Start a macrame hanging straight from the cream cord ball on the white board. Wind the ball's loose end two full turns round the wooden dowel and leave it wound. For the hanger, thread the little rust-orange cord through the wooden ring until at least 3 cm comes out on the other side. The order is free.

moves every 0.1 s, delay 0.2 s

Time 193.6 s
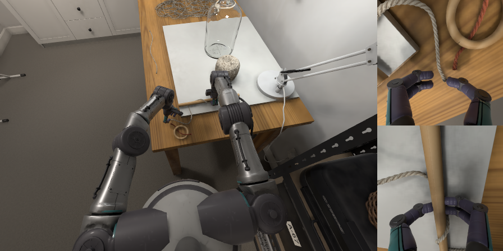C562 R527661367498599513519513403011t500488584i508509584m492509585e531604308 L478663344507600503443506418016t500514584i508486585m492487585e456609292

L502508499
L500508500
L500505500
hold
hold
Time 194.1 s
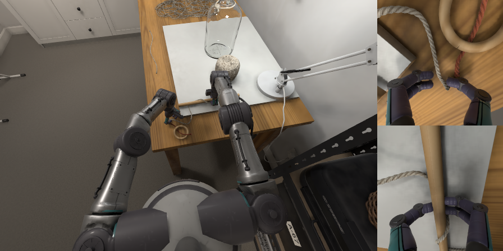C562 R527661367498599513519513403011t500488584i508509584m492509585e531604308 L479666344507600504437508423016t500514584i508486585m492487585e457612292

Lt500498501i500503500m500503500
L500501499t500496501i500505500m500505500
Li500505500m500505500
Lt500497501i500505500m500505500
Lt500498501i500505500m500505500
Lt500498501i500505500m500505500
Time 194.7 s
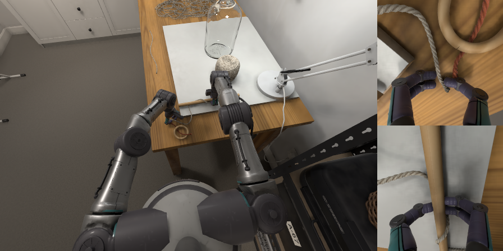C562 R527661367498599513519513403011t500488584i508509584m492509585e531604308 L479667344507600504437507423007t500510583i508491585m492492585e457611292

Lt500497501i500505500m500505500
Lt500497501i500505500m500505500
Lt500496501i500505500m500505500
Lt500496500i500506499m500506499
Lt500499499i500502498m500502499
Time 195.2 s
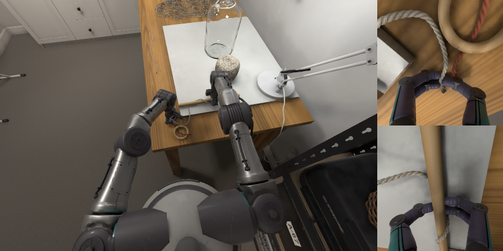C562 R527661367498599513519513403011t500488584i508509584m492509585e531604308 L479666344507600504437507423000t500508585i508496586m492497586e457611292

Lt500496497i500504497m500504497
L500502500t500494496i500506496m500506496
hold
hold
Li500505497
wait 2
R500499500 L501491500499500499500
L502482499499498499500
